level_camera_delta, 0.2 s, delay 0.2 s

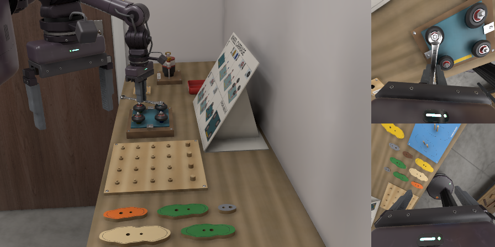R -187 259 662, 0 100 0, -77 0 -64, 110. L -164 508 1419, 0 100 0, -44 0 -90, 12. Base. Camera 571, -1 39 92, 100 2 0

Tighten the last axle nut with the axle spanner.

R500500500500500500500 L512500518499531500488 B500500500
